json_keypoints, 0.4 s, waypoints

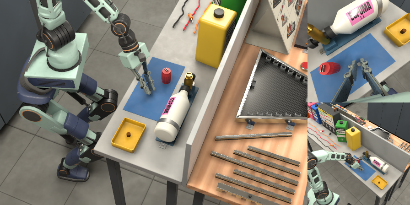R 410 -165 30, 37 -30 -88, -62 -79 1, 13. Base. Camera 515 -1156 1278, -5 59 -80, 100 8 -1
{"arm": {"points": [365.8, -129.6, 136.1, 420.1, -152.1, 30.1, 399.6, -178.2, 30.4]}, "base": [0.0, 0.0, 0.000]}

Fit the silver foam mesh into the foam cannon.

{"arm": {"points": [453.3, -127.8, 243.4, 505.7, -151.1, 137.5, 494.6, -167.7, 137.6]}, "base": [-0.1, 0.0, 0.000]}
